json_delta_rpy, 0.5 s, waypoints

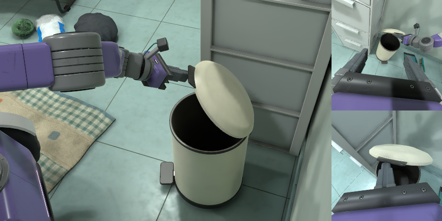R 625 -47 532, 81 0 -58, -1 -100 0, 0. L 444 247 743, 62 -54 -57, -58 -80 14, 94. Camera 311 -778 1322, 21 61 -76, 92 -40 -6

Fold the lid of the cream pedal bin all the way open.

{"right": {"position": {"x": 91.0, "y": -41.5, "z": 59.0}, "rotation": {"roll": -0.5, "pitch": -1.8, "yaw": -1.9}}, "left": {"position": {"x": 0.2, "y": -0.4, "z": 0.8}}}
